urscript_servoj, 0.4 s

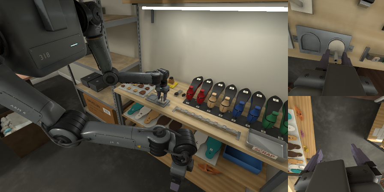R joints 31 -8 -14 57 1 -89 16, 584 -90 115, 0 0 -100, 0 -100 0, 94. L joints 3 1 27 85 38 -88 9, 373 462 51, 0 0 -100, 96 -28 0, 40. Torso joints 613. Base. Camera 577 -374 699, -32 75 -59, 93 36 -4
servoj([0.5394, -0.1473, -0.2409, 0.9879, 0.0095, -1.5450, 0.2719]) # right
rq_move(0) # right
servoj([0.0604, 0.0091, 0.4759, 1.4903, 0.6581, -1.5435, 0.1581]) # left
rq_move(145) # left
set_torso([0.613])
set_base([0.000, 0.000, 0.0000])

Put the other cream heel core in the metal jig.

servoj([0.5393, -0.1476, -0.2410, 0.9870, 0.0097, -1.5443, 0.2721]) # right
servoj([0.0509, 0.0187, 0.4616, 1.5123, 0.6656, -1.5652, 0.1640]) # left
set_base([0.000, 0.000, 0.0003])
